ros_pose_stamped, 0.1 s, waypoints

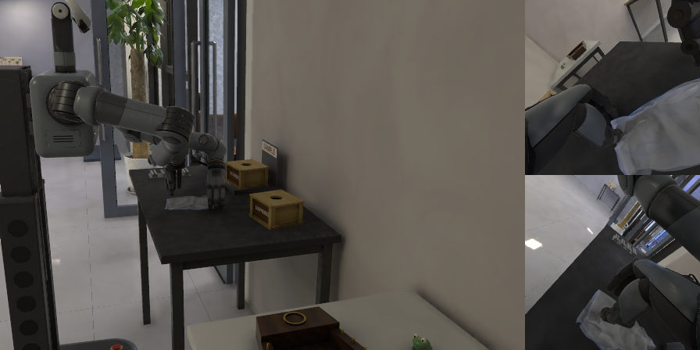R 378 146 889, 1 10 -99, 3 99 10, 34, tips 17 22 124, 26 72 125, 6 72 125, -15 73 121. L 525 82 838, -2 -4 -100, 9 100 -4, 20, tips 17 -28 124, 25 -65 124, 6 -65 125, -14 -66 121. Base. Camera 241 -1732 1460, 24 93 -26, 97 -25 2
right_pose: {position: {x: 0.3782, y: 0.1463, z: 0.8891}, orientation: {x: 0.013, y: 0.999, z: 0.052, w: 0.005}}
right_gripper: {position: 0.0336}
right_thumb: {thumb_x: 0.0170, thumb_y: 0.0218, thumb_z: 0.1236}
right_index: {index_x: 0.0258, index_y: 0.0718, index_z: 0.1248}
right_middle: {middle_x: 0.0056, middle_y: 0.0720, middle_z: 0.1247}
right_ring: {ring_x: -0.0149, ring_y: 0.0727, ring_z: 0.1211}
left_pose: {position: {x: 0.5248, y: 0.0820, z: 0.8384}, orientation: {x: -0.043, y: -0.999, z: 0.019, w: 0.011}}
left_gripper: {position: 0.0205}
left_thumb: {thumb_x: 0.0169, thumb_y: -0.0282, thumb_z: 0.1235}
left_index: {index_x: 0.0252, index_y: -0.0650, index_z: 0.1243}
left_middle: {middle_x: 0.0056, middle_y: -0.0654, middle_z: 0.1246}
left_ring: {ring_x: -0.0143, ring_y: -0.0659, ring_z: 0.1213}
base: {forward: 0.0000, left: 0.0000, turn_left: 0.000}

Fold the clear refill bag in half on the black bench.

right_pose: {position: {x: 0.3788, y: 0.1469, z: 0.8895}, orientation: {x: 0.006, y: 0.999, z: 0.050, w: 0.002}}
right_gripper: {position: 0.0337}
right_thumb: {thumb_x: 0.0172, thumb_y: 0.0217, thumb_z: 0.1235}
right_middle: {middle_x: 0.0056, middle_y: 0.0721, middle_z: 0.1247}
right_ring: {ring_x: -0.0150, ring_y: 0.0727, ring_z: 0.1211}
left_pose: {position: {x: 0.5247, y: 0.0840, z: 0.8512}, orientation: {x: -0.043, y: -0.999, z: 0.020, w: 0.012}}
left_gripper: {position: 0.0130}
left_thumb: {thumb_x: 0.0169, thumb_y: -0.0332, thumb_z: 0.1235}
left_index: {index_x: 0.0251, index_y: -0.0610, index_z: 0.1243}
left_middle: {middle_x: 0.0056, middle_y: -0.0604, middle_z: 0.1246}
left_ring: {ring_x: -0.0133, ring_y: -0.0599, ring_z: 0.1213}
base: {forward: 0.0001, left: 0.0000, turn_left: 0.000}
